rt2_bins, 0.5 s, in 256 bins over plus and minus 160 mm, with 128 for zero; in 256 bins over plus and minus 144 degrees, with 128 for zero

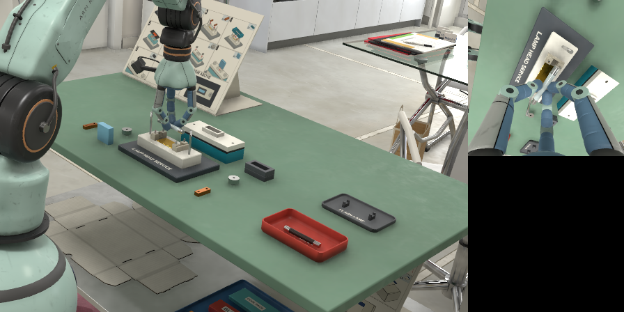R 471 198 72, 0 -1 -100, 100 -1 0, 8, tips 0 -15 147, 8 7 145, -8 7 145. Base. Camera -503 -867 629, 68 61 -40, 70 -71 10

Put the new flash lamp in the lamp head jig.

0 128 130 112 128 128 128 255 128 128 128 128 128 128 128 128 128 128 128 128
